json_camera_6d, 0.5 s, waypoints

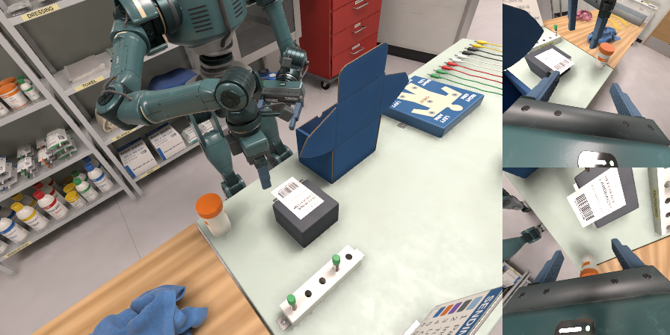R 15 4 619, 20 69 69, 35 61 -71, 90. L 62 -122 730, -30 92 -23, -89 -18 43, 94. Base. Camera 1414, -20 -69 -70
{"right": {"position": [0.015, 0.004, 0.619], "rotation": [0.915, -0.387, 0.117, 0.349, 0.610, -0.712], "gripper": 0.090}, "left": {"position": [0.062, -0.122, 0.730], "rotation": [-0.354, -0.337, -0.872, -0.885, -0.181, 0.429], "gripper": 0.094}, "base": [0.000, 0.000, 0.000]}

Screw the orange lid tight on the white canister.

{"right": {"position": [0.015, 0.004, 0.619], "rotation": [0.915, -0.387, 0.116, 0.348, 0.610, -0.712], "gripper": 0.090}, "left": {"position": [0.062, -0.122, 0.730], "rotation": [-0.354, -0.337, -0.872, -0.885, -0.181, 0.429], "gripper": 0.094}, "base": [0.003, -0.031, -0.110]}
